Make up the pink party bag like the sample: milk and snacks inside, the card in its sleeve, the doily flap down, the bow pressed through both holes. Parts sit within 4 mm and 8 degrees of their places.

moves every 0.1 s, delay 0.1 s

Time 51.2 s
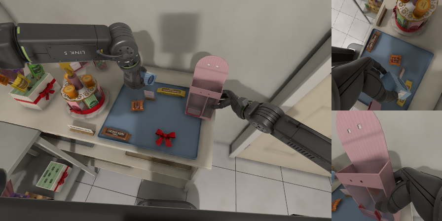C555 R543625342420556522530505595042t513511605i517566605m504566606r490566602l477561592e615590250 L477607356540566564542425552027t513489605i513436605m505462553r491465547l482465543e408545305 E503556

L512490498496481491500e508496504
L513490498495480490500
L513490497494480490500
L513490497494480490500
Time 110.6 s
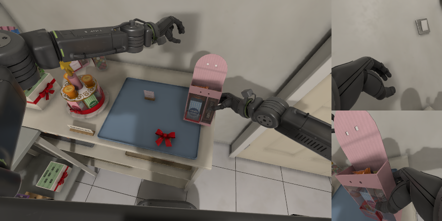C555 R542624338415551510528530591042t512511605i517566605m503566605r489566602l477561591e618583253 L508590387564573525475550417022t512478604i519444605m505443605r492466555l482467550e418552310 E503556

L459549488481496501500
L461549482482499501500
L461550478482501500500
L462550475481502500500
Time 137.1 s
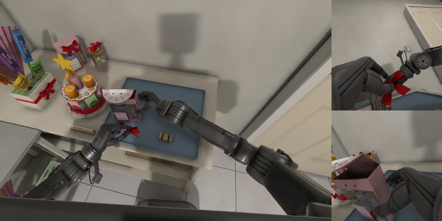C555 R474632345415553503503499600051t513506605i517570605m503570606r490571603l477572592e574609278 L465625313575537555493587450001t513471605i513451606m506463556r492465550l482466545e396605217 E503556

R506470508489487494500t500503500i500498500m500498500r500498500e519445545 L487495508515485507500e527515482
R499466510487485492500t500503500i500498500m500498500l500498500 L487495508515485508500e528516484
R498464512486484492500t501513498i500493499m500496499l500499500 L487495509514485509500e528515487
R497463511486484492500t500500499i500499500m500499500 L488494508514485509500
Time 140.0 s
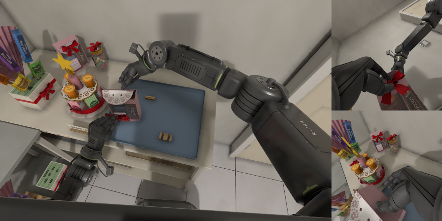C555 R459613351438559449465538586041t513512604i517566605m503566605r490567603l477569592e553576304 L456621320543519588492598482001t513471605i513451606m506463556r492465550l482466545e415616210 E503556

R500511490 L502500502503498498500
R501510490 L502500503503498498500
R501506493t499500500 L502499507503499498500
R501503495 L502499511502499499500
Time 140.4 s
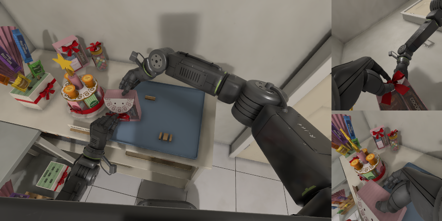C555 R459617348439560449465538586041t513512604i517566605m503566605r490567603l477569592e554579304 L456621322542515589495599486001t513471605i513451606m506463556r492465550l482466545e418618212 E503556

L502499515
L502500517
L501499518
L501499517
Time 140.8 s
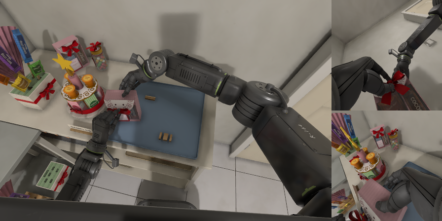C555 R459617348439560449465538586041t513512604i517566605m503566605r490567603l477569592e554579303 L456621328542514590495599487001t513471604i513451606m506463556r492465550l482466545e419620217 E503556

L501499511
L501499505
Rt498500500 L501499501
hold
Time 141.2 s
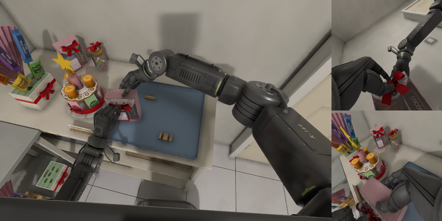C555 R459617348439560449465538586041t513512604i517566605m503566605r490567603l477569592e554579303 L456621331542514590495599486001t513471604i513451606m506463556r492465550l482466545e419621220 E503556

hold
hold
hold
hold
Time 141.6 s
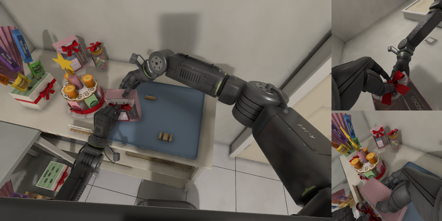C555 R459617348439560449465538586042t512512604i517566605m503566605r490567603l477569592e554579303 L456621331542514590495599486001t513471604i513451606m506463556r492465550l482466545e419621220 E503556

L502499499
hold
Rt500500501
hold
hold
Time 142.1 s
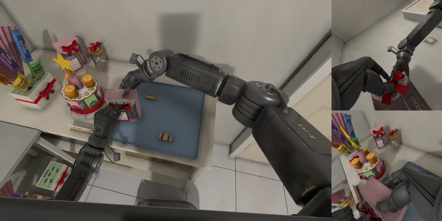C555 R459617348439560449465538586042t512512605i517566605m503566605r490567603l477569592e554579303 L457621331542514590495599486001t513471604i513451606m506463556r492465550l482466545e420621220 E503556

Rt500501500
L500500499503500500500
R500500499t500501499 L499501499507500499500
R500501499 L499502499509500499500
L500501501
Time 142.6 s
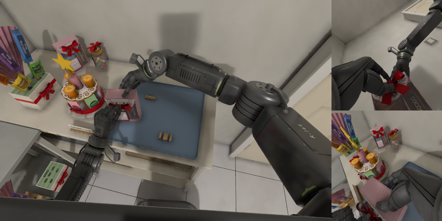C555 R459617348439560449465538586041t512512605i517566605m503566605r490567603l477569592e554579303 L456621331542510590496600491001t513471604i513451606m506463556r492465550l482466545e421622222 E503556

R501500499 L500500503
L501499505
L501499505
L501499505
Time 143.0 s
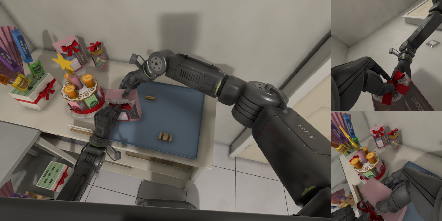C555 R459617348439560449465538586041t513512604i517566605m503566605r490567603l477569592e554579303 L456622332542506591496600495001t513471604i513451606m506463556r492465550l482466545e421622224 E503556

R501499498 L501499505
R501499496e503497501 L501499505
R501499494 L501499505
R501499493 L500499505
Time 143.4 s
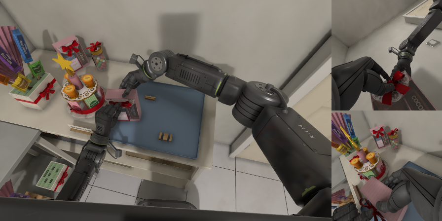C555 R459617348438560449465538586042t513513604i518567605m503568605r490567603l477569592e555578304 L456621334542506591496600495001t514471604i513451606m506463556r492465550l482466545e421623225 E503556

R500500492 L500499506
R500500491t500501500i500499500m500499500r500500499l500498500 L500499507
R499501491t501508499i500495500m500496499l500496500 L501499507
R499501492i500493500r500499500l500497500
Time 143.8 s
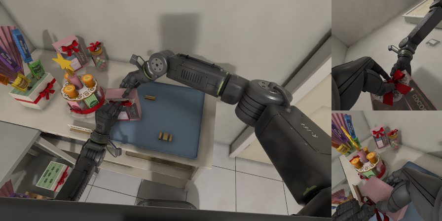C555 R459617347438560450466537586047t512513604i518572605m504573605r490572602l477567592e556578304 L456621336542506591496600495001t515471604i513451606m506463556r492465550l482466545e421623226 E503556

Rr500499500l500499500 Lt497495498i501507497
Lt498494498
Rr500499500
hold
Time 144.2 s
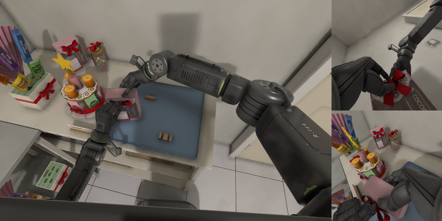C555 R459616346438560450466536587041t514520604i518573605m504574605r490574602l477568592e556578304 L456621336542507590496600494001t515471604i513451605m506463556r492465550l482466545e421623226 E503556

R499501494l500499500 L501499502
R499501497 L501499499
R499501500 L500499497
R499501503 L500499495
R500501503r500499500l500499500 L500499493
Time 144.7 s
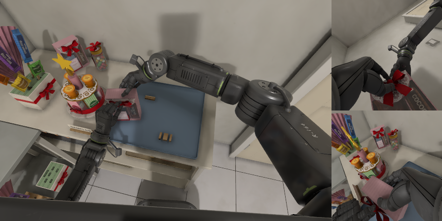C555 R459617347438560449465537586037t514520603i518569605m504569605r490572602l477567592e555578304 L456621335542507591496600494001t514471604i513451605m506463556r492465550l482466545e421623225 E503556

R500500502t499502500i500495500m500496500 L500499492
Rt499503500i500496500m500497500r500499500l500499500 L500499493
Rt499492501i500501500m500500501r500495500l500502500
Rt498490501 Lt501493499i501506499
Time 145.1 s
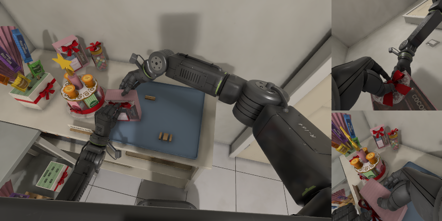C555 R459617348439560449465538586033t514519604i518564605m504565605r490570602l477567592e554578304 L456621333542506591496600495001t513471604i513452605m506463556r492465550l482466545e421622224 E503556

hold
Rt500497500
Rt500501500
hold
L501499497
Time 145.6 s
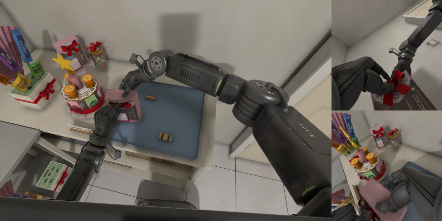C555 R459617348439560449465538586042t512512605i518566605m504566606r490567602l477568592e554578304 L456621333542506591496600495001t514471605i513451606m506463556r492465550l482466545e421622224 E503556

L501499495t502493498i501506498
hold
hold
hold
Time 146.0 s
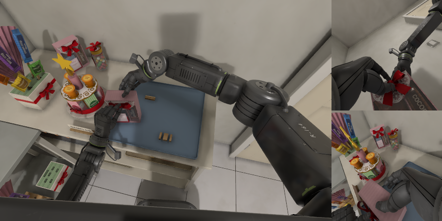C555 R459617348439560449465538586041t513512605i518566605m504566606r490567602l477568592e554578304 L456621332542506591496600495001t514471605i514451606m506463556r492465550l482466545e421622223 E503556

hold
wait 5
Rt500498500i500503500m500502500r500502500l500503500 Lt501495498i500504498
Rt500495500i500506500m500505500r500505500 Lt500498500i500501500
R501498499 Lt500501500i500499500
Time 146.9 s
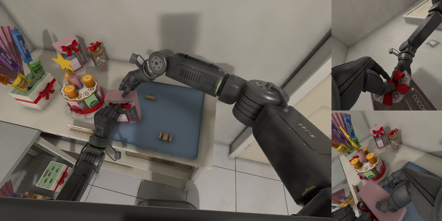C555 R459617348439560449465538586043t512511605i518567605m504567606r490568602l477570592e554578304 L456621332542506591496600495001t514471605i513451606m506463556r492465550l482466545e421622223 E503556

Rl500501500 Lt500501500i500499500
Rl500501500 Lt500502500i500498500
Lt500502500i500497500
Rl500501500 Lt500506500i500494500m500500501r500500501l500500501
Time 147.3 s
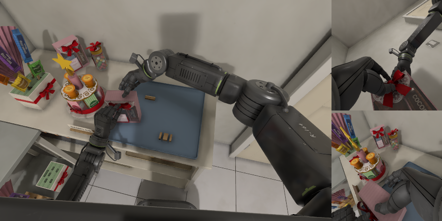C555 R459617348439560449465538586051t512508605i518571605m503571606r490572602l477572592e554578304 L456621332542506591496600495004t514473605i513449606m506463556r492465550l482466545e421622223 E503556

Rl500501500 Lt499507499m500500502
Rl500501500 Lr500500503l500500502
Lt499501500m500500502l500500502
Lt499499500m500500502l500500502
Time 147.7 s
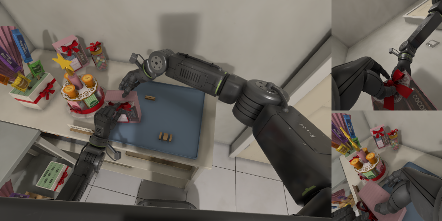C555 R459617348439560449465538586051t512507605i518572605m503571606r490572602l477573591e554578304 L456621332542506591496600495014t514480604i513444606m506463558r492465552l482466547e421622223 E503556

R501499499 Li499500499r499500502
Lm500500502l500500501
R501498500 Ll500500501
L500499497m500500502
L500499488r500501501
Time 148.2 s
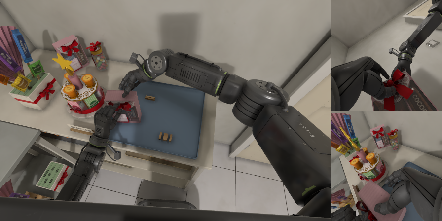C555 R459616348439560449465538586051t512507605i518572605m503571606r490572602l477574591e554578304 L456621332542506591496600495013t513479604i512444605m506463561r491465554l482466549e421622223 E503556

R501496500 L499499478m500500502
R501487502 L496497469
R503476504 L491494464r500501501
R511469504 L485490462
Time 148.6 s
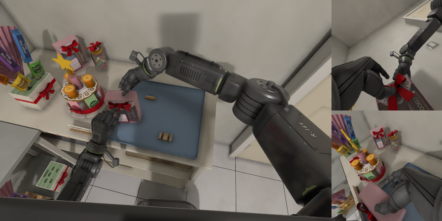C555 R459613349439560449465538586051t512507605i518572605m503571606r490572602l477574591e554576304 L454621323542507591496600494012t513479604i512443605m506464562r491466555l482466549e419619214 E503556

R522465502 L482488463
R533465500 L487491474
R536466499 L494494486
R528476499 L499498496
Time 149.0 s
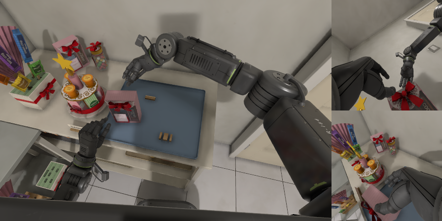C555 R468601350438560449465538586051t512507605i518572605m503571606r490572602l477574591e563572305 L450618314542507591496600495012t513479604i512443605m506463562r491467556l482466549e416614206 E503556

hold
hold
hold
hold
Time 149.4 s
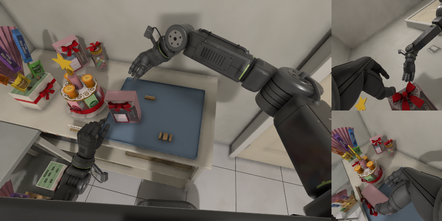C555 R472598350439560449465538586051t512507605i518572605m503571606r490572602l477574591e566570305 L449617313542506591496600495012t513479604i512443605m506463562r491467556l482466549e416613205 E503556

hold
L501499499
hold
hold
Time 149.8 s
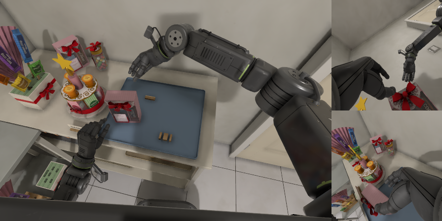C555 R472598350439560449465538586051t512507605i518572605m503571606r490572602l477574591e566570305 L449617313542506591496600495012t513479604i512443605m506463562r491467556l482466549e416614206 E503556

hold
hold
hold
hold
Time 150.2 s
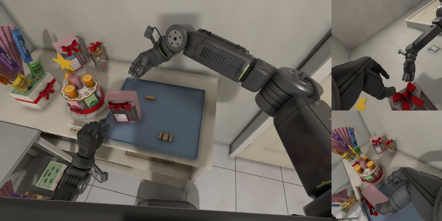C555 R472598350439560449465538586051t512507605i518572605m503571606r490572602l477574591e566570305 L449617313542506591496600495012t513479604i512443605m506463562r491467556l482466549e416614206 E503556

done
